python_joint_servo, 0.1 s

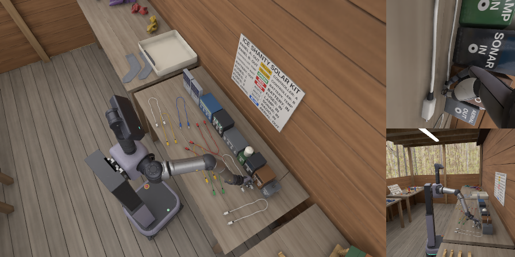R joints 94 31 -13 67 -1 28 -44, 518 -540 812, 4 -69 -72, 100 6 0, 2, tips 12 32 105, 13 57 106, 5 36 62, -9 34 55. Torso joints 833. Base. Camera -97 -586 2340, 37 36 -86, 70 -71 1
arm.servo_j([1.638, 0.543, -0.232, 1.171, -0.018, 0.490, -0.763])
arm.gripper.move(0.002)
arm.move_thumb(0.012, 0.032, 0.105)
arm.move_index(0.013, 0.057, 0.106)
arm.move_middle(0.005, 0.036, 0.062)
arm.move_ring(-0.009, 0.034, 0.055)
torso.move(0.833)
base.move(0.000, 0.000, 0.000)

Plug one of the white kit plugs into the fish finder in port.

arm.servo_j([1.645, 0.542, -0.235, 1.182, -0.018, 0.495, -0.764])
arm.gripper.move(0.000)
arm.move_thumb(0.014, 0.049, 0.098)
arm.move_index(0.015, 0.039, 0.100)
arm.move_middle(0.005, 0.036, 0.059)
arm.move_ring(-0.009, 0.034, 0.052)
